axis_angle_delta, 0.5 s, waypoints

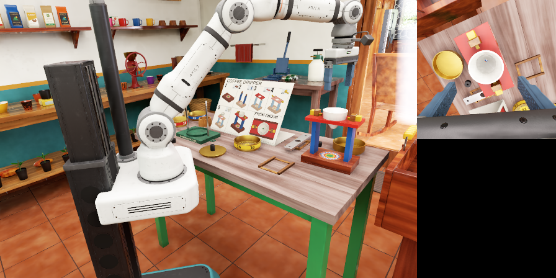R 693 44 302, 0 0 -100, -95 -32 0, 95. Base. Camera 127 -784 477, 11 93 -36, 99 -15 -6

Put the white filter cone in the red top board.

done
